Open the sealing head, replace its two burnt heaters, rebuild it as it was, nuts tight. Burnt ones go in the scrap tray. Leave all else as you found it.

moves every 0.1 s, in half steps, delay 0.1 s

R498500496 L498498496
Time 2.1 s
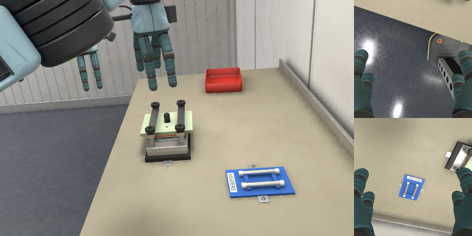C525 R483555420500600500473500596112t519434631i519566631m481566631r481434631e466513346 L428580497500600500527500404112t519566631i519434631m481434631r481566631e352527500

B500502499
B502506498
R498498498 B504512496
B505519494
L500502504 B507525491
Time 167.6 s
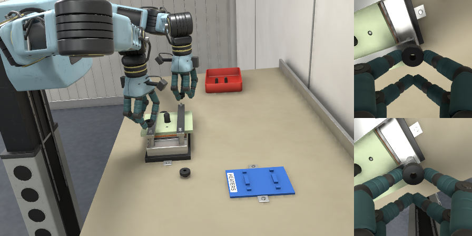C525 R465605472500600500452500412022t518482630i519520631m481505626r481494626e457527400 L496606514500600500533500595022t519519631i519480631m481495627r481506627e474559588

L498502496498486500500t500491497i500515494m500501499r500499499
L498500500i500515495
hold
Lt500490497i500517494m500503499r500497499
R498500500500498500500 L498500502500498500500t500489496i500519493m500505498r500495498
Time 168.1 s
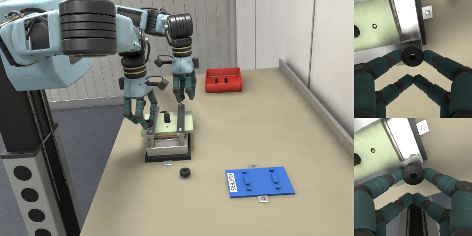C525 R465606473500600500461500408022t518482630i519520631m481505626r481494626e458528401 L496606513500600499523501597022t519519631i519480631m481494627r481507627e474560587

R498504498500482500500 L498504504500482500500t500488496
R498508496500470500500 L498508508500466500500
R498512496500470500500 L498512508500466500500t500489496m500504498
R498514498 L498514506i500518493r500496498
R498514500 L498514502t500490497i500517494m500503499r500497499
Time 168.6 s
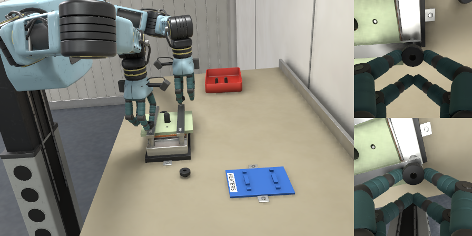C525 R465608473500600500474500403022t518482630i519520631m481505626r481494626e458529400 L496608514500600499508501600022t519519631i519480631m481494627r481507627e473562587

R498512500 L498512502i500518494
R498510500 L498510500i500518493m500504498r500496498
R500506502500508498500 L498506500500508498500
R502504508500550498500 L496504494500548498500i500517494m500503499r500497499
R506502514500598500500e512504510 L492502488500596500500
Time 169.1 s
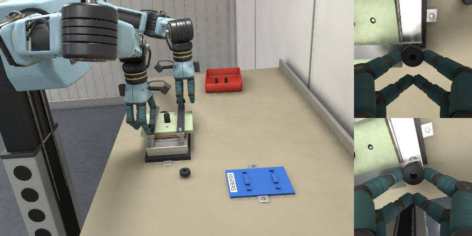C525 R465610473500600500469500405022t518482630i519519631m481505626r481494626e459530401 L496610514501600499513501599022t519519631i519480631m481494627r481507627e473562587

R511500518500634500500e516506516 L489502482500634500500
R516500516500652500500e514506514 L485502482500652500500
R520500513500658500500e510512510 L480500483500658500500t500491497i500516495m500502499r500498499
R522500509500660500500e506510504 L476500487500660500500i500515495m500501499
R524500503500662500500e504508504 L474502493500660500500r500499499
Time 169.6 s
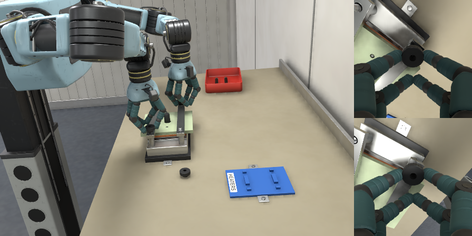C525 R468610475500600500407500464022t518481630i519519631m481505626r481494626e461531403 L494610511500600499585501553022t519519631i519480631m481494627r481507627e475559585

R524500497500662500500 L472502499500660500500
R522500493500662500500 L472502505500660500500
R518500487500660500500 L474502509500660500500t500489496i500518493m500504498r500496498
R515500482500660500500e488508488 L476500515500660500500t500487496i500520492m500507497r500493497
R511500480500660500500 L479500519500660500500t500486495i500522491m500508496r500492496
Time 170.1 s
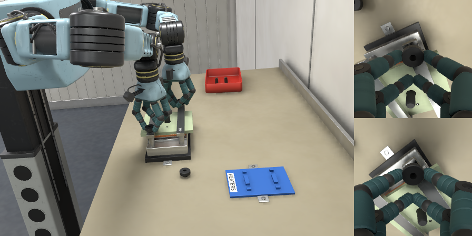C525 R473610474500600500434500575022t518481630i519519631m481505626r481494626e460533402 L489610511500600500579500439022t519519631i519481631m481494627r481507627e476555586

R505500476500662500500 L485500524500660500500t500485495i499523491m500509496r500491496
R501500476500662500500 L489500526500660500500m500508496
R495500476500662500500e479508477 L495500526500660500500t500486495i499522491r500492497
R489500478498660500500e481508479 L499500526500660500500i499521492m500507497r500493497
R485500480498660500500e481506479 L505500526500660502500t500487495i499520492m500506497r500494497
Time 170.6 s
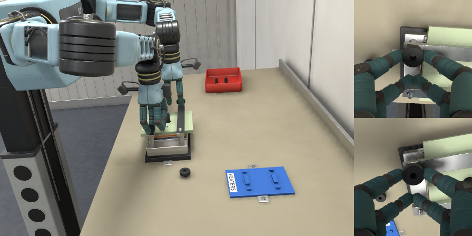C525 R473610469500600500539500592022t518481630i519519631m481505626r481494626e456535397 L487610515500600501481501402022t519519631i519481631m481495627r481506627e475551591

R480500483500660500500e481508481 L511500524500660502500t500488496m500505498
R476500487500660500500t501515495i499473488e484510488 L515500520500660500500i499519493r500495498
R472500493500660500500e486510486 L518502517500660500500i499519493
R472500499500662502500e492514494 L522500511500660500500
R472500503500662502500e496512496 L522500505500660500500
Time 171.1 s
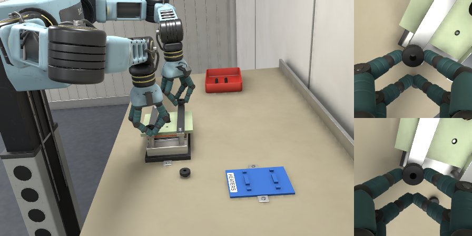C525 R469610467500600500600500506022t519481630i519519631m481505626r481494626e453537394 L490610519500600500404500473022t519519631i519481631m481494627r481507627e474547593

R474500509500662500500e504512502 L522500501500660500500m500505498r500495498
R476500515500660500500e506514506 L522500495500660500500i499518493m500504498r500496498
R479500519500660500500e512510508 L520502489500660500500t500489496i499518493
R483500522500652500500t500512497i499479492m500493497r500507497 L516502486500652500500t500492498i499514496m500503499r500497499
R489500518500612500500t500504499i500493498m500498499r500503499 L510500490500612498500t500497500i500505499m500501500r500499500
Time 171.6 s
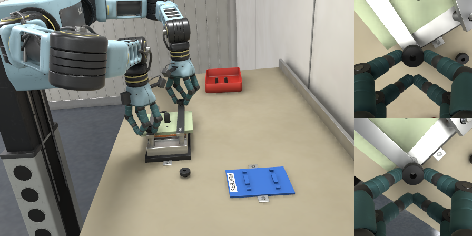C525 R465610469500600500550500414022t519481631i519519631m481505626r481494626e454539395 L495610518500600500432500573022t519519631i519480631m481494627r481507627e476545591

R494500512500564500500t500499500i500501500m500501500r500499500 L504500494500564498500t500501500i500499500m500499500r500501500
Rt500497500i500503500m500503500r500497500 Lt500503500i500497500m500497500r500503500
Rt500495500i500505500m500505500r500495500 Lt500505500i500495500m500495500r500505500
Rt500492500i500507500m500514503r500487503 Lt500509500i500492500m500485502r500514502
Rt500495500m500515504r500485504 Lt500505500m500484503r500515503
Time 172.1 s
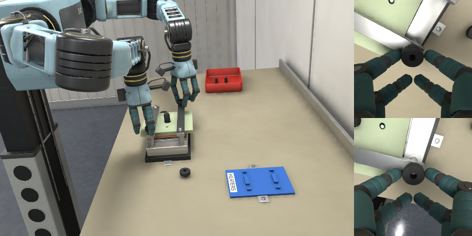C525 R465610470500600500524500403033t519476631i519525631m481511627r481489627e455540396 L496610517501600500455500589033t519524631i519475631m481489628r481512628e476545590

Ri500502500m500514504r500486504 L498500500500500500500i500498500m500486503r500513503
Rm500509502r500491502 Lr500508502
Rr500495501 Lm500495501
R500498500500492500500m500503500r500497500 L498498502500492500500
R502498494500452500500 L492498508500452500500r500502500
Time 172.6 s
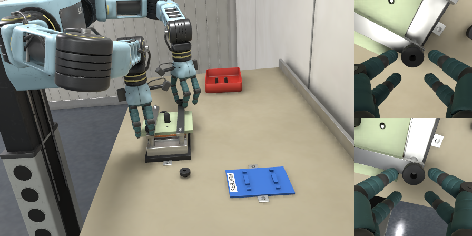C525 R465610470500600500525500403038t519473631i519527631m481525631r481475631e455540396 L496610517500600500454500589038t519527631i519473631m481474631r481525631e476545590

R506500486500404500500 L488498514500404500500
R511500482500366500500e488488488 L482500515500366500500
R515500482500348500500e490486490 L478500513500348500500
R518498487500342500500e494482498 L474500509500342500500
R522498491500340500500e500488502 L474500505500340500500
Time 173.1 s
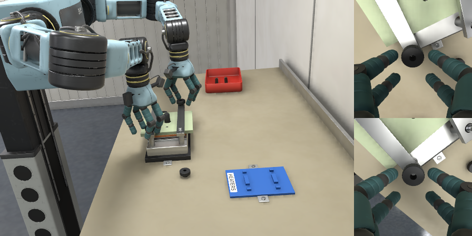C525 R467610467500600500588500453038t519473631i519527631m481526631r481474631e453538394 L492610519500600500404500526038t519527631i519473631m481474631r481527631e475546593

R522500497500338500500e506486506 L474498499500340500500
R522500503500338500500 L474498493500340500500
R522498509500338498500 L476500487500340500500
R520498513500338500500 L478500483500340500500
R517498519500340500500e521490521 L485498482500340500500e505512482
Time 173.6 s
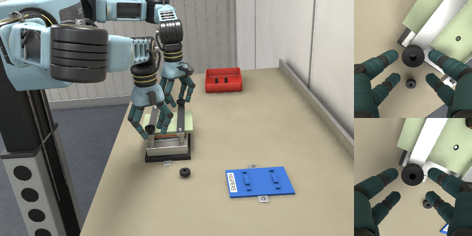C525 R471610467500600500587500550038t519473631i519527631m481526631r481474631e454536395 L488610518500600501425500433038t519527631i519473631m481474631r481527631e474549593

R513500520500340500500e523486523 L489500478500340500500
R507500524500340498500 L495500478500340500500
R501500526500338498500 L499500476500340500500
R495498526500338500500 L503498478500340500500
R491498524500338500500e519490525 L509498478500340500500
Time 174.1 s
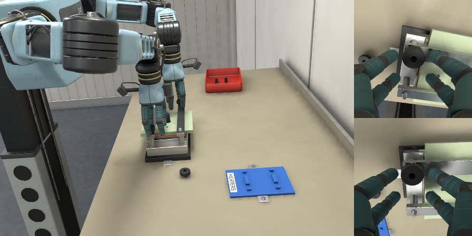C525 R474610472500600500483500599038t519473631i519527631m481526631r481474631e459534400 L487610513499600500537500407038t519527631i519473631m481474631r481527631e475553588

R485498522500340500500 L515498482500340500500
R481498519500340500500 L518500487500340500500
R478500515500340500500 L520500491500340500500
R476500511500338500500e508488510 L520500495500340500500
R472500505500338500500 L522498501502340500500
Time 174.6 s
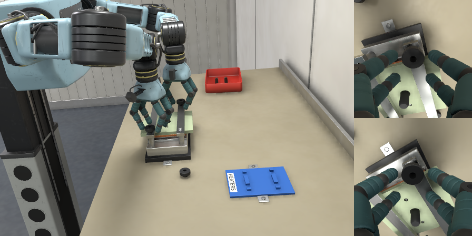C525 R471610475500600500408500539038t519473631i519527631m481526631r481474631e461533403 L491610510499600499598501480038t519527631i519473631m481474631r481527631e475556586

R472498499500340500500 L522498507500340500500
R472498493500340500500 L520500513500340500500
R476498487500340500500t500505500i500495500m500496500r500504500e490488492 L518500517500340500500t500495500i500506500m500505500r500495500
R480500483500340500500e486488486 L513500520500340500500
R483500481500348500500t500505500i500495500r500504500e484490484 L509498522500348500500t500495500i500506500m500505500r500495500
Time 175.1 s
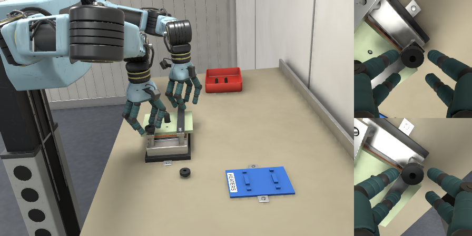C525 R466610474500600500432500426031t519476631i519524631m481524631r481476631e460530402 L495610512500600499552501585031t519524631i519476631m481477631r481524631e474561586

R488500486500388500500t500505500i500495500m500496500r500504500e488496490 L503500518502390500500t500495500i500506500m500505500r500495500
R492498492500436500500t500505500i500495500m500496500r500504500e492498492 L502498510500438500500t500495500i500502500m500505500r500495500
Rt499500500i500495500r500504500e498498500 Lt500499500i500503499m500501500r500499500
Rt500501499i500498499m500499500r500502500 L498500502500492500500t500494498i500512496m500509497r500491497
Rt500507498i500490497m500493498r500508498 Lt500488495i500521492m500517493r500483493
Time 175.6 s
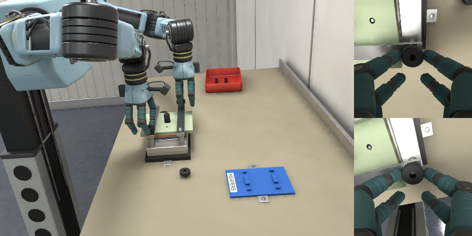C525 R465610472500600500475500403026t518479631i519520632m481519631r481481631e459529401 L496610514500600499506501600025t519520631i519479631m481482631r481518631e473563587

Rt500514495i500481492m500484494r500516494 Lt500485493i500526489m500522490r500478490
Rt500518493i500475489m500478490r500522490 Lm500516492r500484492
R500500506500526500500m500483492r500517492 L496498496500526498500t500484494i500527488m500511495r500489495
R504500512500574500500t500517494i500474489m500490495r500510495 L494498490500574498500r500490496
R508498516500618500500m500491496 L490498484500618500500
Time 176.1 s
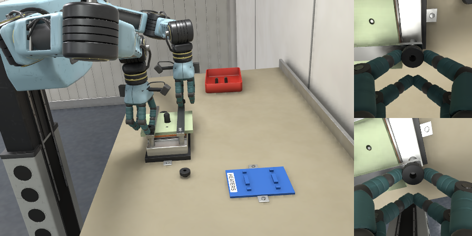C525 R465610473500600500463500407022t518481630i519519631m481506626r481494626e459530401 L496610514501600499519501598022t519519630i519480631m481494626r481506626e473562587

R513498518500646500500e514506512 L487498482500646500500
R518498517500656498500e514506516 L483498481500656500500
R520500513500660498500e510504508 L478498485500658500500
R522500507500660500500 L474498491500660500500
R524500501500662500500 L472498495500660500500
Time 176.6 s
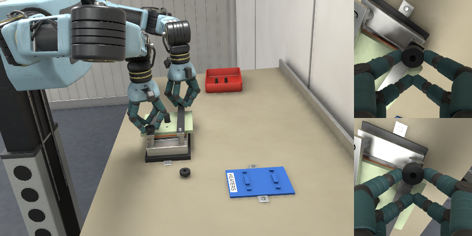C525 R469610476500600500401500485022t518481631i519519631m481506626r481494626e462531404 L493611510500600499594501534022t519519630i519480631m481494627r481506627e475558585

R522498495500662500500 L472498501500660500500
R520498491500662500500e494510494 L472498507500660500500
R516498484500660500500e490504490 L474498513500660500500
R513500480500660500500 L477498517500660500500
R509500478500660500500 L481498521500660500500
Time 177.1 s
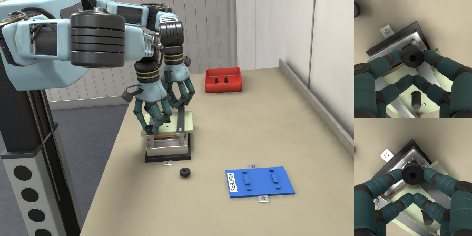C525 R473610474500600500443500582022t518481631i519519631m481506626r481494626e460533402 L488611511499600500572501431022t519519630i519481631m481494627r481506627e475555587

R503500476500662500500 L487498524500660500500
R497498476498662500500e481510477 L491498526500660500500
R493498476498662500500e481506479 L497498528500660500500
R487500478500660500500e479504479 L503498526500660500500
R483500481500660500500 L507498524500660500500
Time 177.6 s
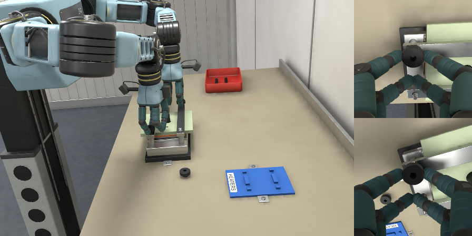C525 R474610469500600500539500592022t518481631i519519631m481506626r481494626e457535398 L487611515499600501481501402022t519519630i519481631m481494627r481506627e475552590

R478498485500660500500 L513498522500660500500
R474498489500660500500 L517500519498660500500
R472500495500662500500e488510490 L520500513498660500500e500478508
R472500501500662500500e494510494 L522498509498660500500
R474500507500662500500e500508498 L524498503500660500500
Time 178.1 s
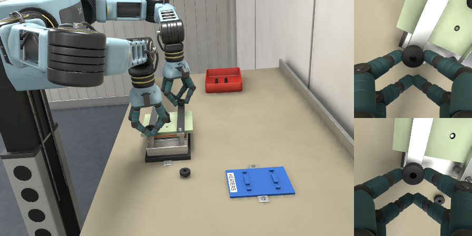C525 R469610466500600500600500495022t518481631i519519631m481506626r481494626e453537394 L491611519500600500401500484022t519519630i519481631m481494627r481506627e474547593

R476500511500662502500e504510504 L524498497500660500500
R478498515500660500500e508510506 L520498491500660500500
R481498519500660500500e512516510 L518498487500660500500
R487500520500634500500t500508497i499486495m500496498r500504498e514512512 L514498486498634498500t500492498i500514496m500505498r500495498
R492500514500588500500t500501500i500501500m500499500r500499500 L506498490500588498500t500501500i500501500m500501500r500501500
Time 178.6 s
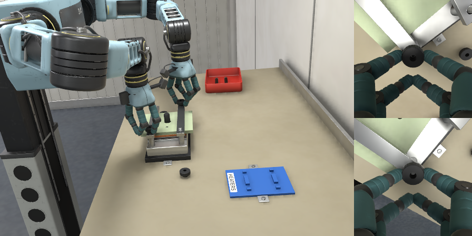C525 R465610469500600500542500409022t518481631i519519631m481506626r481494626e454540395 L495611517500600500439500579022t519519630i519481631m481494627r481506627e476545591

Rt500498500i500502500m500502500r500498500 L502498496t500502500i500498500m500498500r500502500
Rt500496500i500504500m500504500r500496500 L500500500500516500500t500504500i500496500m500496500r500504500
Rt500492500i500507500m500512502r500489502 Lt500507500i500493500m500487502r500512502
Rt500492500m500515504r500486504 Lt500508500i500493499m500485503r500515503
Rt500497500i500504500m500514504r500486504 Lt500503500i500496499m500486503r500514503
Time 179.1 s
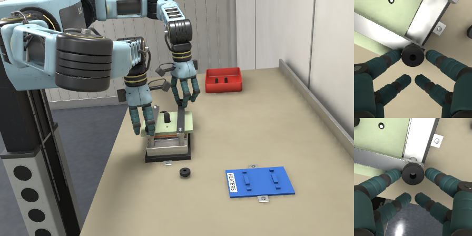C525 R465611470500600500524500403034t518475631i519525631m481512627r481487627e455540396 L496611517501600500455500589034t519525631i519475632m481487628r481513628e476544590

Ri500501500m500510503r500490503 Lm500490502r500510502
R500498496500474500500m500506501r500493501 L494498504500472500500i500501500m500494501
R502498490500426500500m500504501r500496501 L490498510500426500500m500496501r500504501
R508498484500382500500 L484498514500382500500
R513498482500356500500e488488488 L480500515500356500500
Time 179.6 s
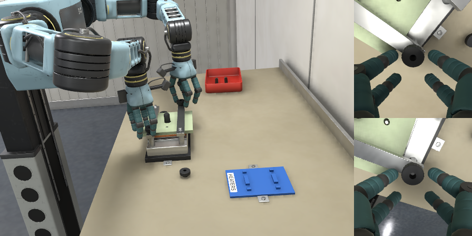C525 R465610469500600500544500410038t518474631i519527631m481525631r481475631e454540396 L495611518500600500437500578037t519527631i519473631m481475631r481525631e476544591

R516500486500344500500r500499500e492482494 L476500511500346500500
R520500489500340500500m500501500 L474498507500342500500
R522500495500340500500 L474498503500340500500
R524498499500340500500 L474500497500340500500
R524498505500338500500e512490510 L476500491500340500500
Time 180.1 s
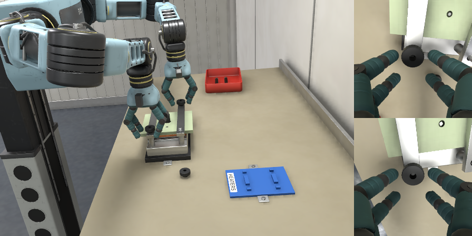C525 R469610467500600500600500507038t518474631i519527631m481526631r481473631e453537394 L490611519500600500404500472037t519527631i519474631m481474631r481526631e474547593

R522498511500338500500e518488517 L476500485500340500500
R518498517500338500500e521484519 L481500481500340500500
R513500520500340500500e523488523 L485498480500340500500
R509500522500340500500e523488523 L491498478500340500500
R505500526500340498500e523492525 L497500476500340500500
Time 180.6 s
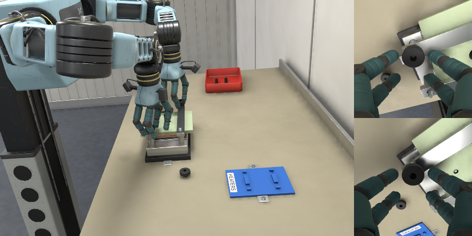C525 R473611469499600500538500593038t518474631i519527631m481527631r481473631e457535398 L487611515499600500482500402037t519527631i519474631m481474631r481526631e475551591

R499498526500338498500e521490523 L503498476500340500500
R493498526500338500500e519494521 L507500478500340500500
R489498524500338500500e517492521 L511498480500340500500
R483500522500340500500e515490518 L514500484500340500500
R479498517500340500500 L518498489500340500500
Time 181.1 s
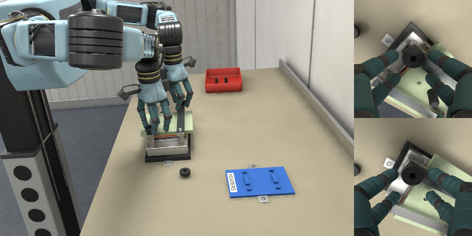C525 R473610474500600500433500575038t518474631i519527631m481527631r481473631e461533402 L489611511499600500580501440037t519527631i519474631m481474631r481526631e476555586

R476500513500340500500 L522500493500340500500
R474498507500338500500 L522500499500340500500
R472500503500338500500e500492500 L524500503500340500500
R474498497500340500500e496490496 L522500509500340500500
R474500491500340500500e492488492 L520498515500340500500
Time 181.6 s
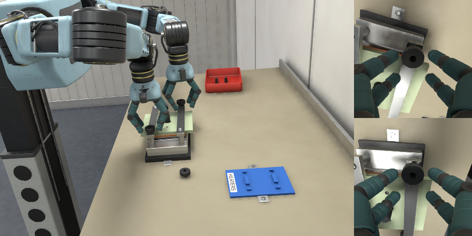C525 R468610476500600500404500473038t518474631i519527631m481527631r481473631e461532404 L494611511499600499589501545037t519527631i519474631m481474631r481526631e475559585

R478498485500340500500t500504500i500494499m500495500r500505500e488486488 L515498520502340500500t499490500i500505500m500505500r500495500
R481500481500340500500e486486488 L511500522502340500500
R486500488500392500500t500504500i500494500e490492490 L504500516500392500500t500495500
R496500500500486500500t500504500i500495500m500495500r500505500 L498500502500486498500i500505500m500505500r500495500
R504500512500576500500t500504500i500496500m500495500r500505500 L492498488500576498500i500500501m500505500r500495500
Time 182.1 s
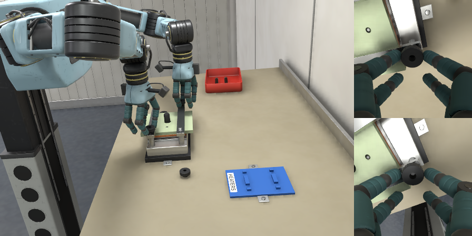C525 R465610473500600500457500410027t518478631i519522631m481522631r481478631e459530401 L496611514500600499525501597026t519520631i519478631m481479631r481521631e473562587

R512498516500630500500t500504500i500500499 L487498482500630500500t500499500i500501500m500501500r500499500
R518498515500652500500i500494498m500496499r500504499e512506512 L482498483500652500500t500492498i500510497m500508497r500492497
R522500511500658500500t500508497i500485495m500488495r500512495 L478500485500658500500t500486495i500519492m500516493r500484493
R522500507500660500500t501514494i500476491m500480491r500520491 L476500489500660500500t500483493i500525489m500521490r500479490
R524500501500662500500t501515494i500475490m500481491r500519491 L474500493500660500500i500523490r500484493
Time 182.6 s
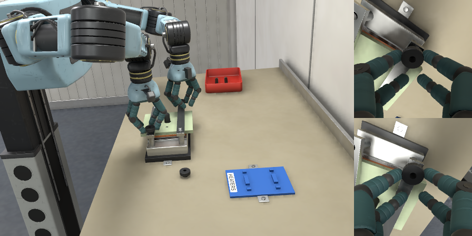C525 R468610476500600500403500474023t518480631i519520631m481513629r481487629e461531403 L493611511500600499590500543022t519519631i519480631m481490627r481510627e475559585

R522498495500662500500t500516494i500474489m500486494r500514494e498508498 L472498499500660500500t500483494i500524490m500510496r500490496
R520498491500662500500r500510496 L472498505500660500500
R516498484500660500500 L474498511500660500500
R513498480500660500500 L476498515500660500500
R509498478498660500500e486508484 L479498519500660500500
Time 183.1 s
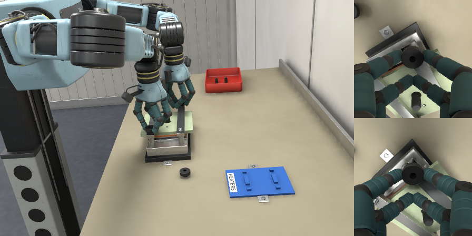C525 R473611474500600500443499582022t518481630i519519631m481506627r481494627e460534401 L488611511500600500572500430022t519518631i519480631m481494626r481506626e475555587

R505500476498662500500e484508484 L485498524500660500500
R499498476498662500500e483506481 L489498526500660500500
R493498476500662500500e479508479 L495498528500658500500
R487498478500660500500e477508475 L501498526500658500500
R483498481500660500500e479508479 L507498526500660500500
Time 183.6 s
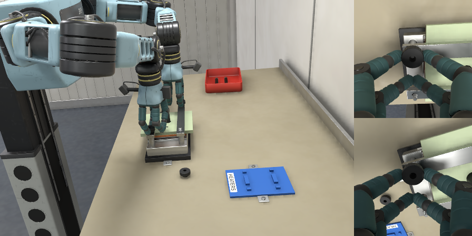C525 R473611469500600500549500587022t518481630i519519631m481506627r481494627e456535397 L487611516500600500470500405022t519518631i519480631m481494626r481506626e475551591

R478498485500660500500e481508481 L511498522500660500500
R474498489500662500500e484508488 L517498521500660500500
R472498495500662500500 L520498515500660500500
R472498499500662500500 L522498511500660498500
R474498505500660502500 L524500505500660498500
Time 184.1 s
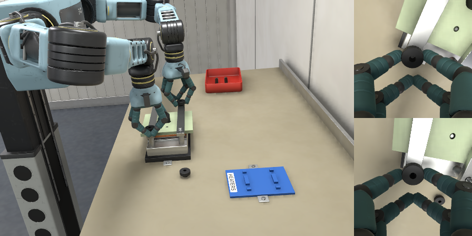C525 R469611466500600500600500495022t518481630i519519631m481506627r481494627e453537394 L490611519500600500401500484022t519518631i519480631m481494626r481506626e474547593

R474498511500660502500e502512500 L524498499500660498500t499484494i501523491m500508496r500492496
R477498517500660500500t500508498i500487496m500495498r500505498e510512508 L522498493500660500500t499492497i500512496m500504498r500496498
R481500519500662500500t500501500i500501500m500501500r500500499e514510512 L520498489500660500500t501500500i500500499m500501500r500499500
R485500520500636500500t500498500i500502500m500502500r500498500 L516500488500634500500t500502500i500498500m500498500r500502500
R492500514500588500500t500496500i500504500m500504500r500496500 L510498492500586498500t500504500i500496500m500496500r500504500
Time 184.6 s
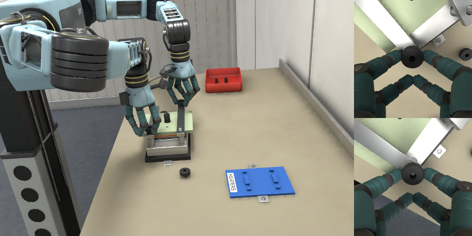C525 R465611469500600500542500409026t518480631i519521631m481507627r481493627e454540395 L495611518500600500439500579025t520520631i519478631m481493627r481507627e476545591

Rt500493500i500507500m500512502r500487502 L504498494500542500500t499508500i500493500m500487502r500512502
Rt501492500i500507500m500515503r500485503 Lt499508500i500492500m500485503r500514503
Rt501497500i500503500m500514503r500486503 L498500500500504500500t500504500i500497500m500486503r500514503
Rm500510502r500490502 Lt500501500m500490502r500510502
Rr500494502 L496500502t500499500i500502500m500494502r500507502
